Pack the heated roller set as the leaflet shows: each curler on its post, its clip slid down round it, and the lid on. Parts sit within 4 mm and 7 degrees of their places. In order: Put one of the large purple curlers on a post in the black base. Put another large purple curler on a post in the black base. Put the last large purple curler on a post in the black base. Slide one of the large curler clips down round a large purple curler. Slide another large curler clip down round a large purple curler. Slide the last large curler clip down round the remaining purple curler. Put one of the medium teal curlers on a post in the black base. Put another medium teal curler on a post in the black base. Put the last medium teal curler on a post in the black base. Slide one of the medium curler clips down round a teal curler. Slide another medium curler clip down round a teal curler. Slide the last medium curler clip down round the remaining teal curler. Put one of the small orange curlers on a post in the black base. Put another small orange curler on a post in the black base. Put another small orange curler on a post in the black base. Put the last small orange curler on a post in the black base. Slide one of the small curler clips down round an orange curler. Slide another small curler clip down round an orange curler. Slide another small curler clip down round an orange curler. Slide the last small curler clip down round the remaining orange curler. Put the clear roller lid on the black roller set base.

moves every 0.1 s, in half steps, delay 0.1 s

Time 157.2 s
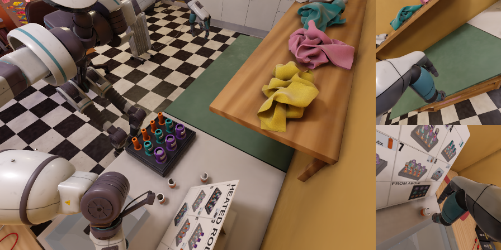C551 R441653253469595496516501401022t521529653i522587655m509554593e342575302 L514619511500600500414500551034t521479653i521405655m509446593e440597623

R500504502498500500500
hold
hold
R502500500
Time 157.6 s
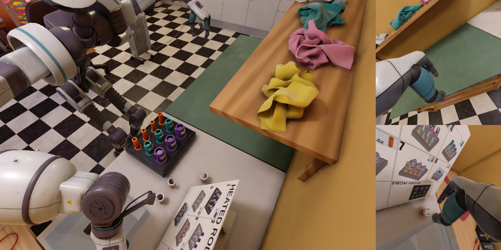C551 R441654253469595495516500401022t521529653i522587655m509554593e342575301 L514619511500600500414500551034t521479653i521405655m509446593e440597623

hold
R500500500
R496504502
R492510502
R494524502
R496536502
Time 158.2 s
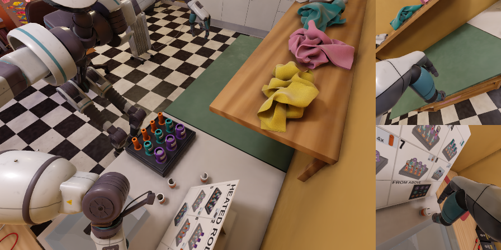C551 R440655253469595495516500401022t521529653i522587655m509554593e342575301 L514619511500600500414500551034t521479653i521405655m509446593e440597623

R498546500
R500548500
R500542500
R500530500
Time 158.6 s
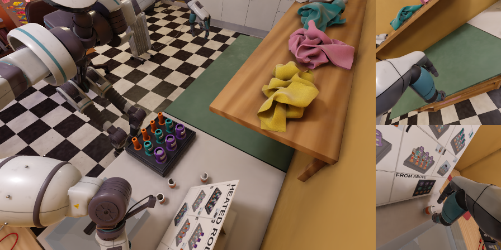C551 R440664254469595495516500401022t521529653i522587655m509554593e343578301 L514619511500600500414500551034t521479653i521405655m509446593e440597623

R500514500
hold
R500500500
hold
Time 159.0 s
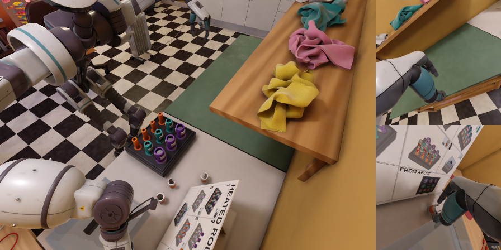C551 R440668253469595495516500401021t521529653i522587655m509554593e344579301 L514619511500600500414500551034t521479653i521405655m509446593e440597623

Rt500502500i500497500
Rt501505500i501493500
Rt500505500
Rt500505500i501493500
Rt500504500i501494500
Rt500501499i500497499
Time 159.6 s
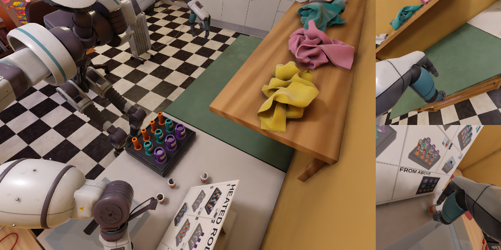C551 R440668253469595495516500401014t521534653i523581655m509554593e344579301 L514619511500600500414500551034t521479653i521405655m509446593e440597623

Rt501506499i501493498m500500498
Rt501510497i501489496m500499496
R500498500t501512497i502489497
R500482500t501513497i502488497m500500496
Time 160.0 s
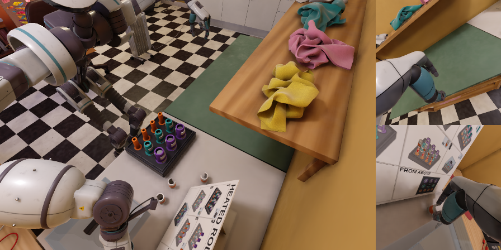C551 R440668253469595495516500401012t521534653i523578655m509554591e344579301 L514619511500600500414500551034t521479653i521405655m509446593e440597623

R500462502m500500496
R500430504m500500496
R500406508m500500496e484480504
R501394528
